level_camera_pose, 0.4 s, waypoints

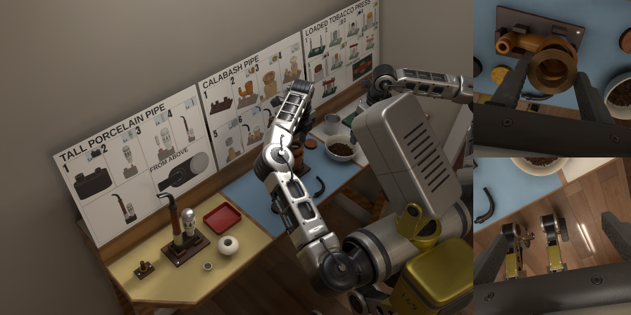R 409 927 1037, 0 100 0, 88 0 47, 110. L 187 980 1050, 0 100 0, 74 0 67, 55. Base. Camera 1109, 0 70 71, 100 0 0
R602732509500600500588500547110 L547745513500600500574500567055 B500500500

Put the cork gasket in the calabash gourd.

L548746513500600500574500567035
